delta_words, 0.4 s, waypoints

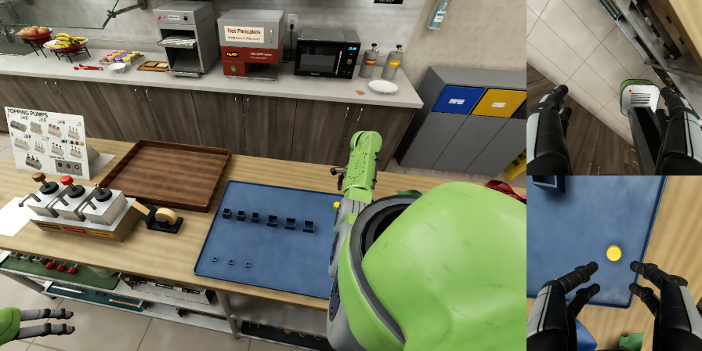R 336 710 604, 0 100 0, 0 0 100, 44, tips 19 -30 147, 18 30 146, -18 31 146, -18 -30 147. L -511 615 93, 0 100 0, 82 0 57, 126, tips 18 74 147, 18 -74 147, -18 -74 147, -18 74 147. Base. Head -35 45. Camera 804, 0 71 71, 100 0 0

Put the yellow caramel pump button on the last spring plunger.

R left 2 down 74 tipaway 0 close 1i500500500m500500500r500500500 L right 1 tipaway 0 B500500500
